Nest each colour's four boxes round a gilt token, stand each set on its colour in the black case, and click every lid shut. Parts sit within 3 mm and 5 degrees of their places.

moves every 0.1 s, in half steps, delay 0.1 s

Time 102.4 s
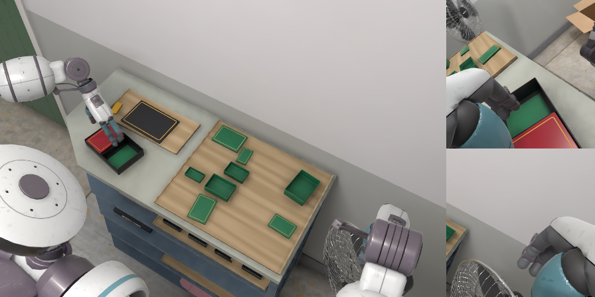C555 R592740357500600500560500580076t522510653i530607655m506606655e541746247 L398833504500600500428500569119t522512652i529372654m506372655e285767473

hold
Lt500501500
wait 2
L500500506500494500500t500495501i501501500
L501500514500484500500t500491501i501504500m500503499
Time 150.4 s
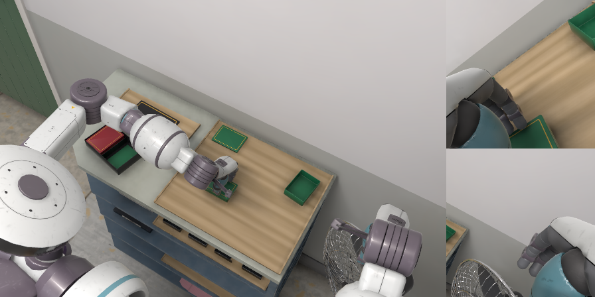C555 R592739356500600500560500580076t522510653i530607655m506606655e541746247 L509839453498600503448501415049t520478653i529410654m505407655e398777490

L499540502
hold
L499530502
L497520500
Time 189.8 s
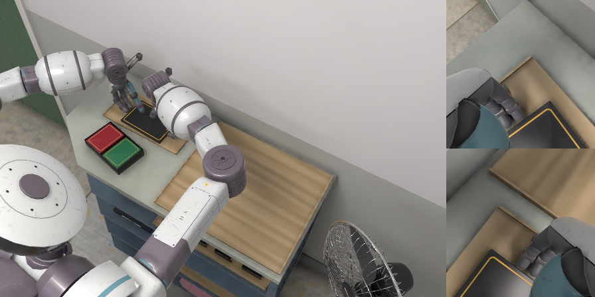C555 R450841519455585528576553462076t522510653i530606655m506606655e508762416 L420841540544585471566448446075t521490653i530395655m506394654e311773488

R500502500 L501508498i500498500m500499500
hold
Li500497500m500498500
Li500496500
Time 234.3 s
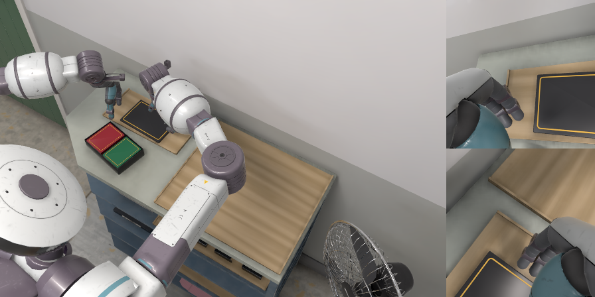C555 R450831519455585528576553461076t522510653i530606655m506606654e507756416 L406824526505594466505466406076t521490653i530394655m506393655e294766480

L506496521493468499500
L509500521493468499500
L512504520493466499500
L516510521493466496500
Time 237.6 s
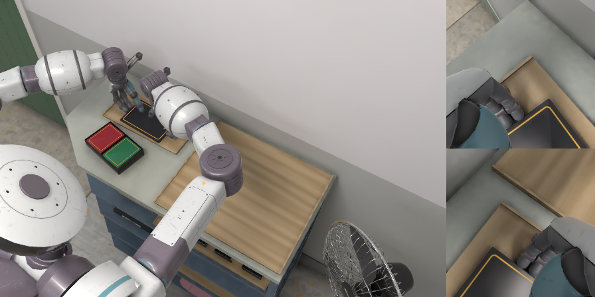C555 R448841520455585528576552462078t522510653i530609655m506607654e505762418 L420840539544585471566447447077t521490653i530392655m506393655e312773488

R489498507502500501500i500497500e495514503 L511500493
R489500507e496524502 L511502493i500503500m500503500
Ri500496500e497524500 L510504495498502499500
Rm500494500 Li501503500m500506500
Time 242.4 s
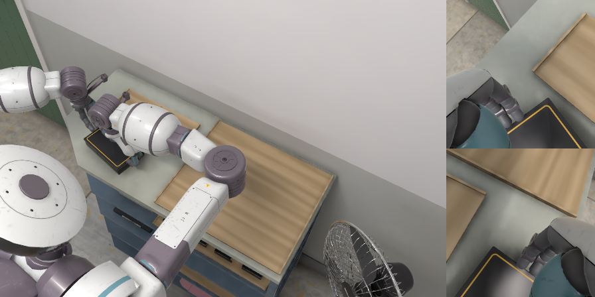C555 R417833484462586534569551449076t522510653i530605654m506607654e508761416 L393832506537586465557449436076t521490653i529395654m506393654e280766469

Lm501520497
Rm501480497
Li501501500
R489500507
R489502507m501479497 L509504492
R493502505i500497501 L507506495m501521496
R496502502i500498501 L505506497
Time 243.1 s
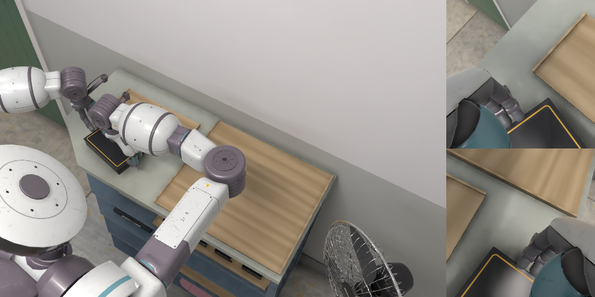C555 R417833484462586534570551449076t522510653i530605654m505606654e508761416 L393832506537586465557449436076t521490653i530395655m506393655e279766469

R497502500 L504504498
R498500499i500501500 L501502498i500499500
R498500499m501483496 L500500500i500497500
R500498500i500503500m501485497 L500498500
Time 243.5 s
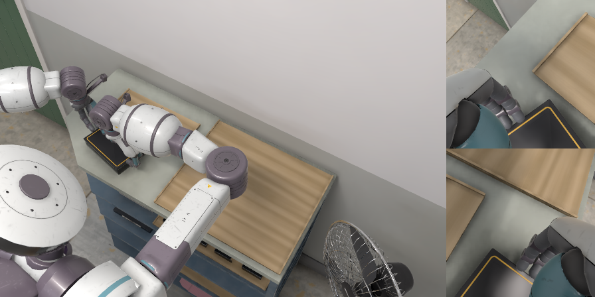C555 R418834483461586534569552450072t522510653i530603655m506601654e510761415 L392832507538586465557449436072t521490653i530397655m506398654e279766468

R499492502i500502500m501488497 L503496497m500513498
R495488503i500502500m501490498 L507492495m500510498
R492488506m501491499 L508490494m500508499
R491490508m501492499 L509490492m500507499
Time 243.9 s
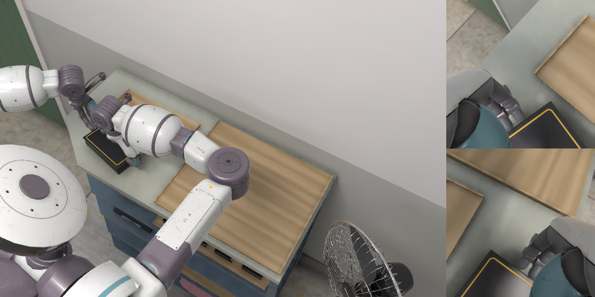C555 R419832482461585535569552450073t522510653i530606655m506600654e510760415 L392831508538585465557448436072t521490653i530394655m506400653e279766468

R492494506m500493499 Lm500507499
Rm500493499 Lm501508499
Lm501507499
Rm500493499 L505500494
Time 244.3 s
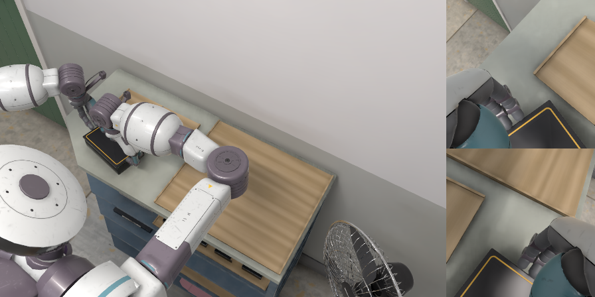C555 R418831483461585535569552450075t522510653i530606655m506604654e510760415 L392830507538585465556448436074t521490653i530394655m506397654e279765468

Rt500502500i500499500m500495500 Lt500498500i500501500m500505500
R493498505t500505500i500496500m500498500 L506500492t500495500i500504500m500501501
R491498508t500509500i500492500m500499500 L509500492t500495500i500508500m500501500
R489498509t500505500i500496500m500499500 L511500491t500495500i500504500m500501500
R488500511t500504500i500501500m500499500 L513502488t500496500i500499500m500501500e506494505
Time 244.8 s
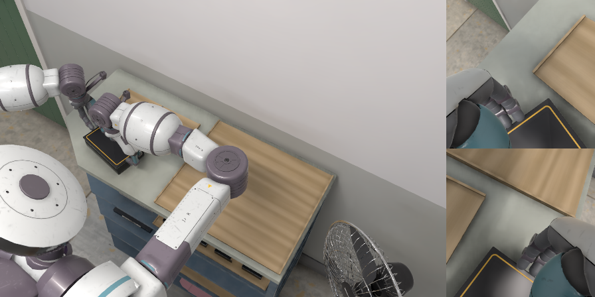C555 R417831484461585535569552450070t522516653i530606655m506608655e509760416 L393829507538585465557448436072t521486653i530395655m506392655e279766469

R487500510t500503500i500501500m500500499 L514502486t500496500i500499500m500500499
R487502510t500498500i500501500m500500499 L513502488t500497500i500499500m500500499
R487506510t500503499i500494500m500495499 L512506489i500504500
R491506508m500493500 L509508492t500497500i500507501
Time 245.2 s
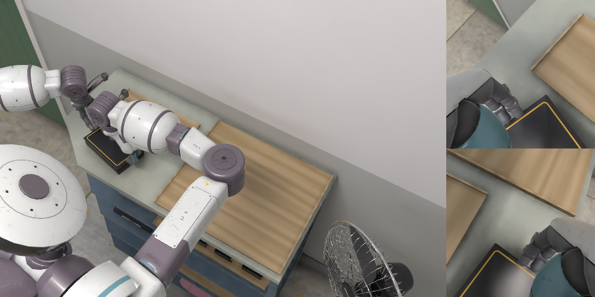C555 R416831485461585535569552449077t522517653i530614654m506616654e507760417 L395830505538585465557448436076t522481653i530386654m505383654e280765469

R492508506t500504500 L508510494
R493508505 L508510494i500509501
R493510505 L508510494m501508500
R493512505 L508514494
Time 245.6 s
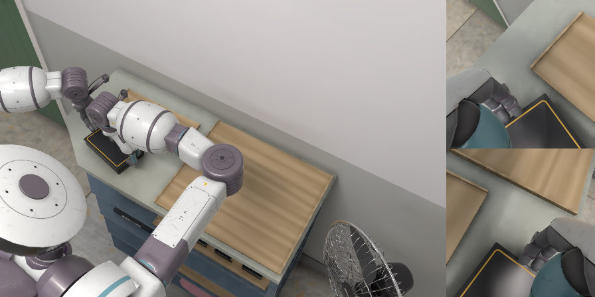C555 R415832485462586534569551449073t522521653i530614654m505616654e506761417 L395831505538586465557449436075t522479653i529385654m505382654e280765470

R494514508 L508516494
R492518509 L508518494
R492520509 L508522494
R492522509 L508524494
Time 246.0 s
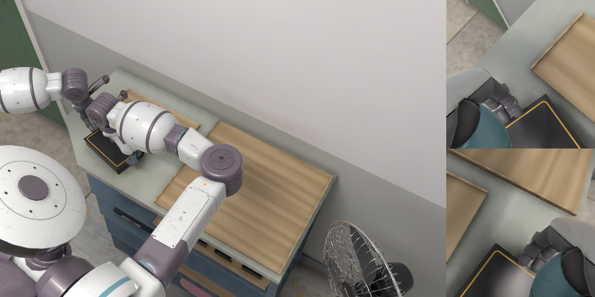C555 R416833485463586534570550449071t522522653i530612654m505614654e506761417 L395832505537587467558450435073t522479653i529387654m505384654e281765470

hold
hold
hold
hold
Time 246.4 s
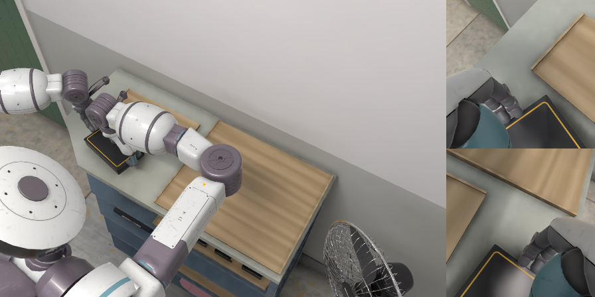C555 R416833484464587534570549449069t522522653i530610654m505612654e505761418 L395832505537587468558451435072t522479653i530388654m506385654e281766470

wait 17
R491516511 L510518495
R494514508t500497500 L508516497t500502500m500505501
R495512506t500492500i500496501m500495501 L504514498t500507500i500506500m500507501
R497510503t499489500m500494501 L503512500t500511500m500508501
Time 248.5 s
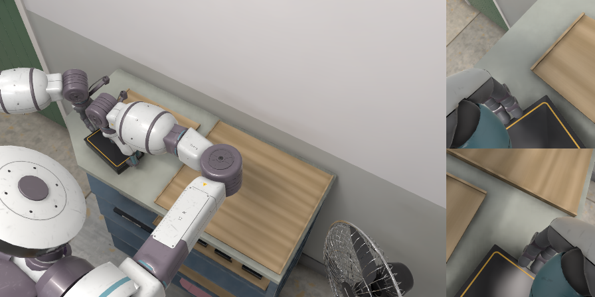C555 R416833484463586534570550449072t522519653i530610654m505612654e506761417 L394832505537587467558451435073t522481653i529389655m505386654e280766470

R502508501 L500510500
R503506500t500495500i500497500m501494500 L499506502i501505500m501508500
R504506498i500497500m501494500 L496506505i501505500m501508500
R504504495 L495504506t500501500m501508500
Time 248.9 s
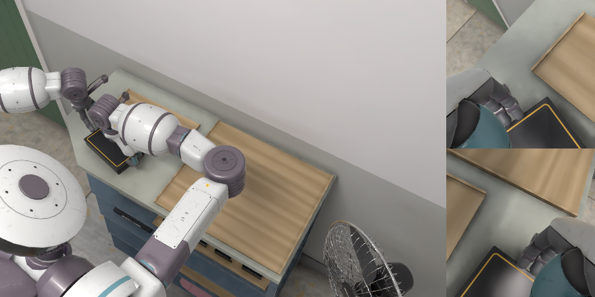C555 R417833484461585535569552450076t521510653i530606655m506608655e508761416 L393833506538586465557449436077t522490653i530393654m506391654e279765469

R505504494i501499500 L495502506m500507500
R508502494m500497500 L494502508
R511500493 L492500506i500499500
R509498492i500501500m500502500 L492498506m501500500
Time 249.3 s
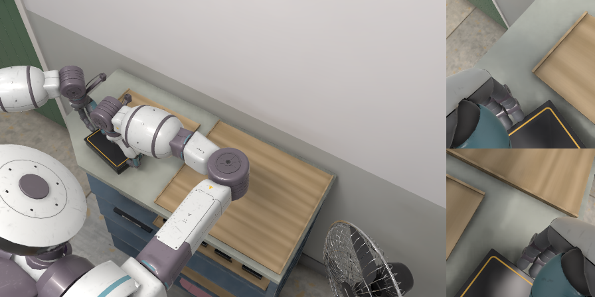C555 R419834482460585535569553450074t521510653i530605655m506604655e511762414 L392833508539585464556447436073t521490653i530396654m506398654e278765468

R506496492 L493496505i499498500m500497500
R504492495 L496494505m500496500
R500490500 L500490500i500499500
R496488505 L503488497
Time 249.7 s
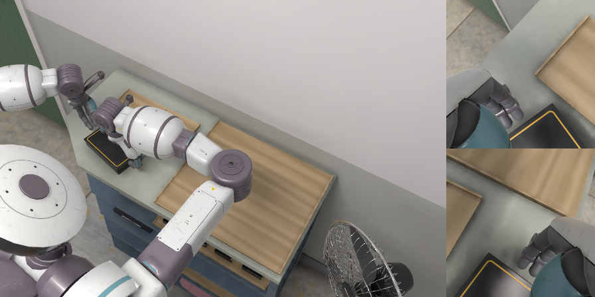C555 R420832481460584536568553450075t521510653i530605655m506606655e512761413 L391831508539585464556447436076t522490653i530394654m506394654e278765467

R497492503 L503492497
hold
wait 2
L500500500
R497500503t500504500i500496500m500496500 L501500498t500497500i500504500m500503500
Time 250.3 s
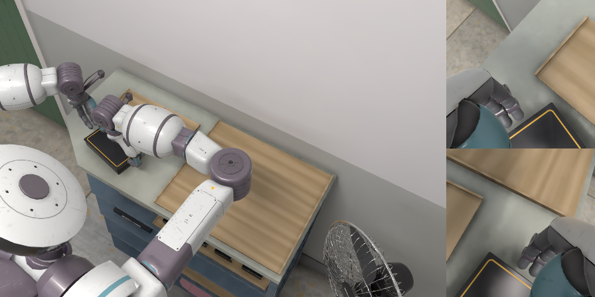C555 R419831482460585535568553450075t521510653i530605655m506606655e512760413 L391830508539585464556447436076t522490653i530394654m506394654e278765468

R493500505t500507500i500495500m500495500 L505498497t500493500i500506500m500507500
R492500506t500505500i500495500m500495500 L508500494t500490500i500506500m500505500
R491500508t500504500i500495500m500495500 L511500491t500496500i500505500m500505500
R489500509t500504500i500495500m500495500 L511500491t500497500i500505500m500505500
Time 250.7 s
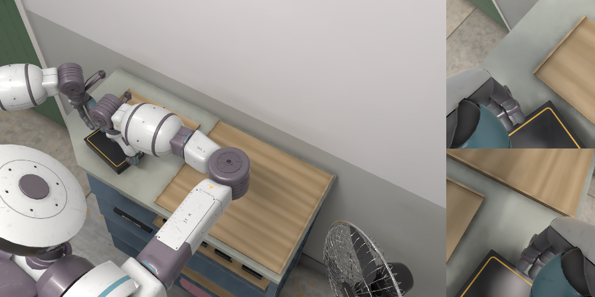C555 R418830483460585535568553450064t522516653i530599655m506600655e510760415 L393830507539585464556447436061t522482653i530401654m506400654e279765468

R489500509 L509500489t500498500i500502500m500501500
R491502508t499500500i500499500m500499500 L508504491t501483498i500511499m500505499
R492504506t500507499i500495499m500497499 L508506494t500499500i500501500m500501500
R493508505t500501500i500499500m500499500 L507506495t500494499i500505500m500504500
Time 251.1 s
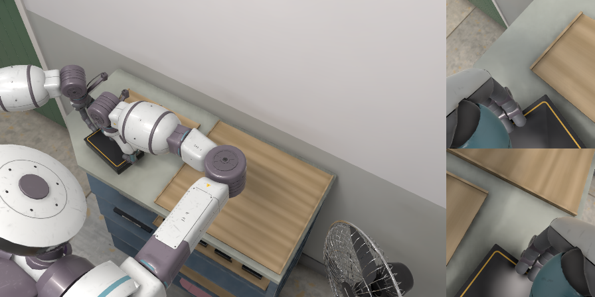C555 R416831485460585535568553450056t521519653i530595654m506596654e508761416 L395830505539585464556447436046t522473653i530408654m506405654e280765469

R497510503t500502500i500499500m500499500 L503510497t499507501i500496501m500499501
R500512500t500499500i500502500m500501500 L500512500
R500510500 L499510502
R500510500 L500510500t500502500
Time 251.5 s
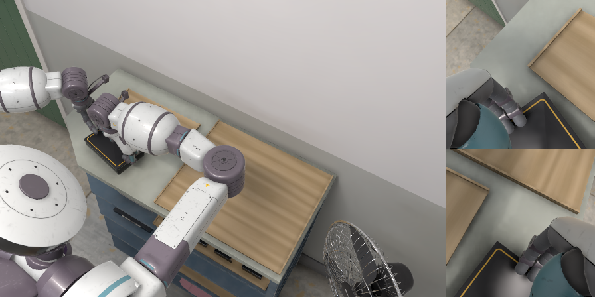C555 R415833485460585535569553450054t521521653i530595654m506596654e507762416 L395832505539585464556447436054t521479654i530405655m506404655e280766469

R500510500 L500512500
R500510500 L500512500
R500510500 L500510500
R499512502m499501501 L500512500
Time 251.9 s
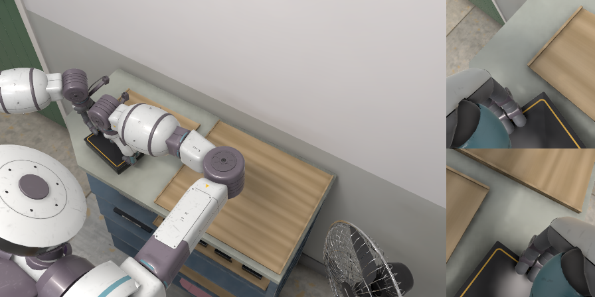C555 R416834485460585535569553450053t521521653i530594654m506594654e507763416 L395834505539585464556447436053t521480654i530406655m506406654e280766469

R499514502i499502501 L501514498i500498500m499498500
R497514503 L501514498i500497500
Rm500504501 L501514498i500496500m499496501
Ri500505501m500506502 Li500495500
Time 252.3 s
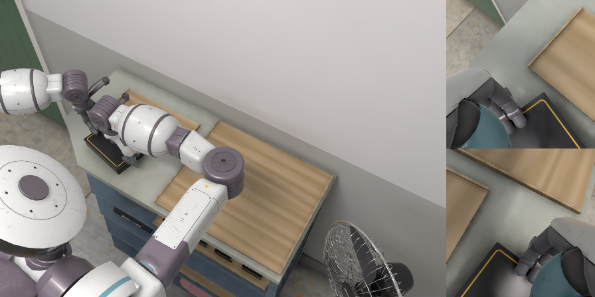C555 R416835485461585535569552450051t521521653i529592654m506592653e507763417 L395834505539585465556448436052t521480653i530408654m506407653e280766469

Ri500506501 Li500494501m500494502
Ri500507501m500507502 Li500493501
Ri500508501m500508502 Lm500493502
Li500492501
R497516503i500509501m500508502 Lm500492502
R497518503m500509502 L500516500i500491501
R497520503i500510501 L500520500m500492502
R497522503m500510503 L500522500i500491501m500491502
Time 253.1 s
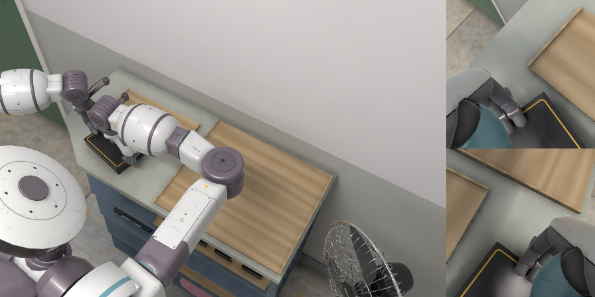C555 R416835485461585535569552450052t521521653i530593654m506593654e507763417 L395834505539585465556448435053t521480653i530407654m506407654e280766470

R497524503i501511501 Li500490501
Ri500512501m499511503 Li500489501m500490502
Ri500513501m499512503
Ri500514501m499513503 Li500488501m499489502
Rm499514503
Ri501515501 Li500487501m499488503
Ri501516501m499515503
R497522503t500498500i501518500m499518502 Lt500503500i501484501m500485503
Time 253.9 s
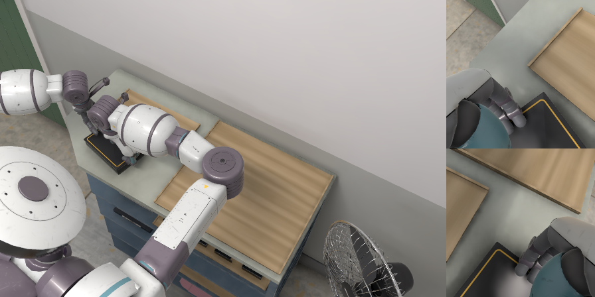C555 R416835485461585535569552450052t521521653i530592654m506593654e507763417 L395834504538586466556449435053t521480653i530407654m506406654e280766470

R497516503t500494500i501523499m499522502 L500516500t500506500i501479500m500480502
R500512503t500491500i500528498m499527501 L499510502t500509500i501474499m500475501
R502506501t500491500i500529498m499528500 L498504506t500508500i500472498m500473500
R504504501i500526498m499526500 L496502507i500474498m500476500
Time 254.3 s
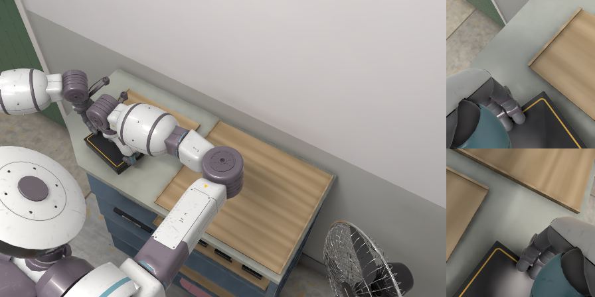C555 R415833485461585535569552450074t521512653i530607654m506607654e507762417 L395832504538586465556448435074t521488654i530394654m506393654e280766470

R508502499 L495500509
R511502496502498501500m500514500 L491500511496502499500
R511498493502494501500i500494501m501501501 L487500512496506499500i500497499m500493500
R511492491502490501500i500483502m501485500 L485496511498508499500i500514502m500504501
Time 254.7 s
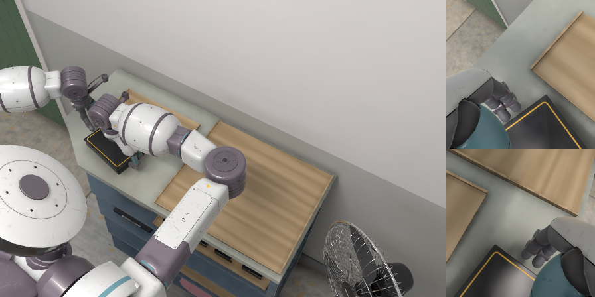C555 R417832484460585534570553452094t521509653i530623653m505624655e509761415 L394831506538585463555447435093t521490653i530377653m506377654e279766469

R512494486502490501500i500483502m501483500 L486496507500510497500i500516502m500514501
R509500487500490500500 L488500505498512499500i500512501m500514500
R508506491500488500500m500495500 L491506508500512500500
R507512495499488502500 L494512508500510500500
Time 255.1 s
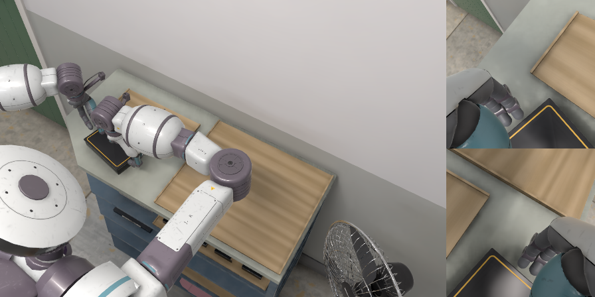C555 R419832481457585531574553458077t521509653i530607655m506607655e512761413 L391831508535585460549447431077t521490653i530393655m506392655e278765467

R501514498499490502500 L497514503500510500500
R497510500500494500500 L501510496500508500500
R492504503 L505504491
R492502506 L506502492
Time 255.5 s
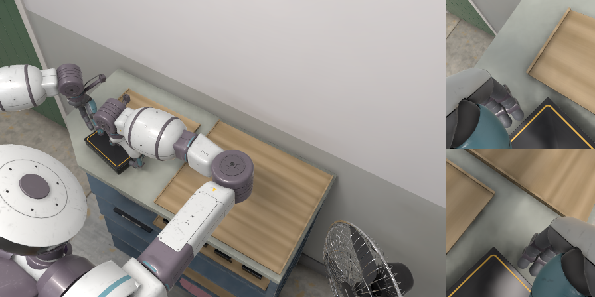C555 R418833481455584529575553462077t521510653i530607655m506607655e512762413 L391833507533585458545447428077t521490653i530393655m506393655e278765467

R492502506 L508502494
R494502508 L508502494
R494502508 L507502495
R492502506i500499500 L508502494
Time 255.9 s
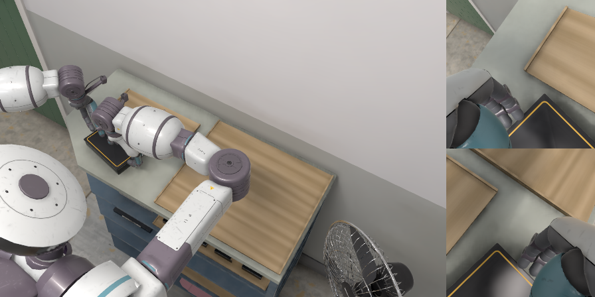C555 R417834482455585529575553461077t521510653i530608655m506606655e511762414 L392832506533585458545447428077t521490653i530392654m506393655e278766468

R492502506 L509504492i500502500
R492502506i500497500 L508504494
Ri500496500 Li501505501m500503500
Ri501494500 Li501506501
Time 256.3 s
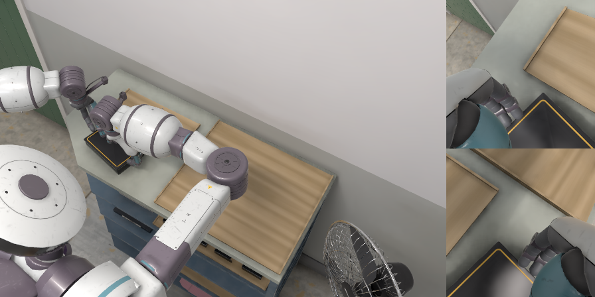C555 R416833483456585529576552461079t521510653i529610654m506608655e509762415 L393832505532585459546448428079t521490654i529390654m506391655e279766468

Li501507501m500504500
Ri501493500m500497499 Li501508500
Ri501492501m500497500 Lm501505500
R496504505m500496500 L505506494i501509500
R496502505i501491501 L505504494m501505499
R496500505i501490500 L505500494i501509500
R496496505 L507496495i501510500m500506499
R495494503i501489500m501496499 L507494495i501511500
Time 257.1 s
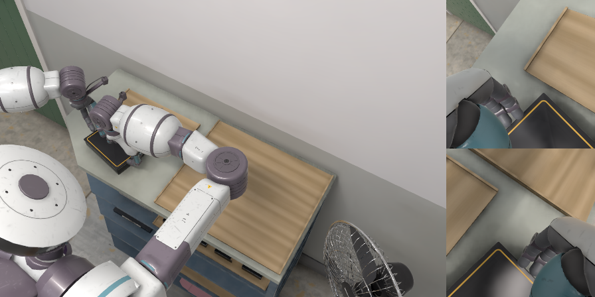C555 R416833483456585528576552460078t521510653i530609655m505608655e509761415 L393832505532585459546448428079t521490654i530391655m506392654e279766468

R493492502m501495499 L504494493
R490492499i501488500e500492500 L502494488i501512500
R488494495i501487500 L499496486m500502500
R487498494m500501500 L496498486i501515500m500497501
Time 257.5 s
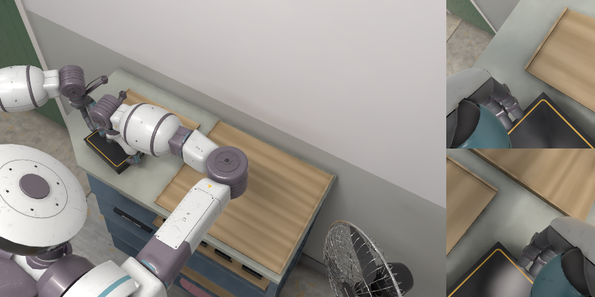C555 R416832483456585529576552460077t521510653i530610654m506604654e509760415 L392831505532585459546448428076t521490654i530389654m506397654e278765468

R488498495i500485500m499503501 L498498487
Li501516499
Ri500484499 Li501517499m500499500
Ri501483500 Li501518499
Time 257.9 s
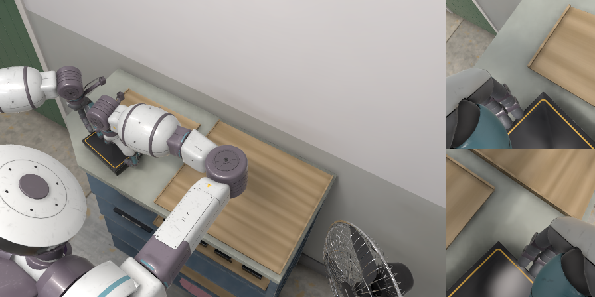C555 R415832481456585529576552460078t521510653i530610654m505606655e509760415 L391831504532585459547448429077t521490654i530390654m506394655e277765467

R495500503i501482500
R495502503 L505502494i500518500
R495504503i501481499 L505506494i500519500
R495506503 L507508495
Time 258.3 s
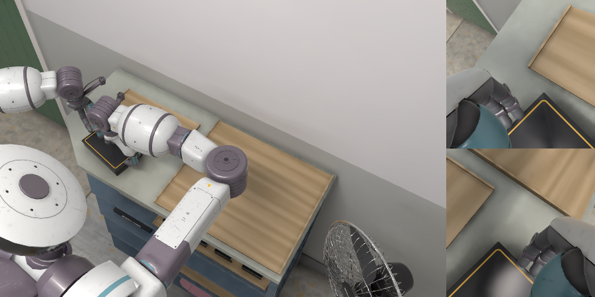C555 R415832481456585528576552460077t521510653i530609655m505606655e509760415 L391831504532585459547448429077t521490654i530391654m506394655e277765467

R495508503i500481499 L507508495i501520499
R495506503i500481499 L505506497
R497504500i500481499 L503504497i501520499
R498504499i501481499m501502500 L500504500m500499500
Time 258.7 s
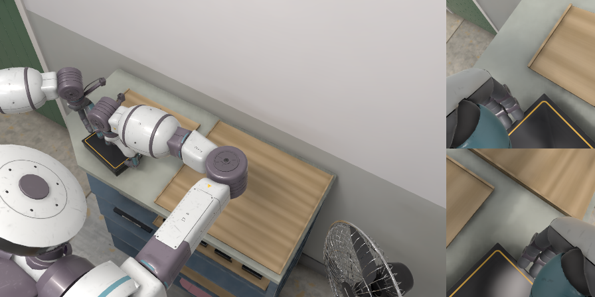C555 R415833481457586528576552460075t521510653i530607655m505604654e509761415 L391832504532585459547448428076t521490654i530393655m506395654e277765467

R501502496m501503500 L499502502m500498500
R502502494m500504500 L496500502
R504500495m500501500 L495500503
R504498495i500488499 L493498505
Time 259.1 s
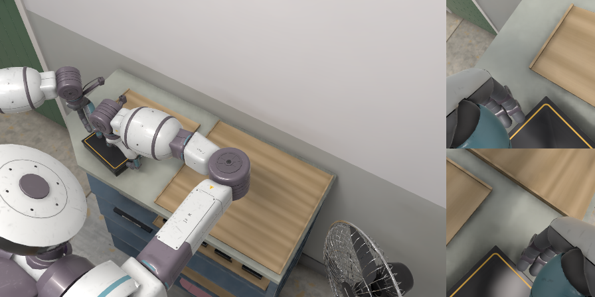C555 R417834479456585529575552460073t521510653i530599655m506607654e511761414 L389833505532585458546448428073t521490654i530401655m506393654e276765466

R505498494502498501500i500491499m500499500 L495498506i500509499
R510488488i500495499 L489488509i500506499
R518474482i500498500 L481474516i500502499
R525454477i500508501 L476452522i499492501
